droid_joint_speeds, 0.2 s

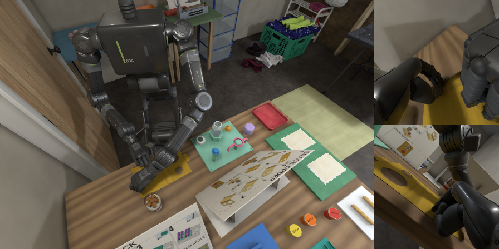R joints 8 17 -42 95 -15 -20 30, 462 1 9, 53 26 -81, 67 46 58, 0, tips 21 44 80, 17 51 125, 6 43 75, -10 40 67, -22 38 60. L joints 49 13 -62 58 82 -36 -43, 562 -36 17, 13 -24 -96, -45 85 -27, 7, tips 15 -39 123, 24 -60 126, 7 -62 126, -10 -40 64, -22 -40 59. Torso joints 360. Base. Camera 811 208 830, -58 0 -81, 6 100 -4

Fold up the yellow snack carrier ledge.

[0.00, 0.00, 0.00, 0.00, 0.00, 0.00, 0.00, 1.00, 0.000, 0.000, 0.000, 0.000, 0.000, 0.000, 0.000, 0.000, 0.000, 0.000, 0.000, 0.000, 0.000, 0.000, 0.000, 0.08, -0.07, -0.07, -0.07, -0.12, -0.05, 0.16, 0.89, 0.003, 0.009, 0.003, 0.002, -0.014, 0.005, 0.001, -0.008, 0.008, 0.000, 0.000, 0.000, 0.000, 0.000, 0.000, 0.000, 0.000, 0.000, 0.00]
